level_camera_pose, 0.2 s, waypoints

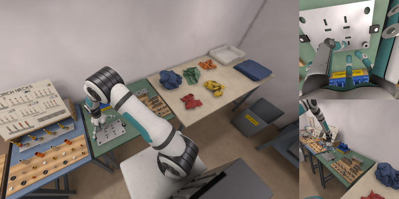R -360 862 417, -3 100 -5, -85 0 53, 33, tips 0 -25 147, 112 -37 129, 14 20 146, -15 20 147, -112 -36 129. Base. Camera 1733, 0 79 62, 100 0 0
R410716354497600495415500553033t500500500i500500500m500500500r500500500l500500500 B500500500

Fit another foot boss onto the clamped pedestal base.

R423715357497600496420500560033i501500500
